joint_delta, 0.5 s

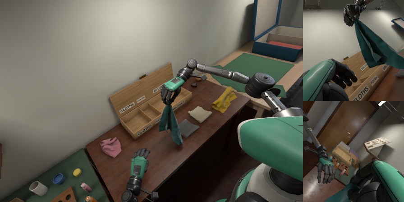R joints 106 40 -81 75 144 -67 -58, 550 -50 1153, 1 44 -90, 0 90 44, 0, tips 16 45 122, 21 57 125, 5 56 124, -12 53 122, -27 55 109. L joints 18 68 -28 110 165 -23 -103, 511 170 938, 47 -61 -64, -40 50 -77, 40, tips 15 -20 124, 21 -74 126, 4 -74 125, -12 -75 122, -28 -76 109. Torso joints 237. Base. Camera 97 329 1692, 65 -40 -65, -62 -77 -15

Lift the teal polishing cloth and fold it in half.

R473427561389490362440500t501512495i499491496m500497499r500501500l500500500 L501502501502501501502501t500500500i500500500m500501500l500500500 T498 B500500500
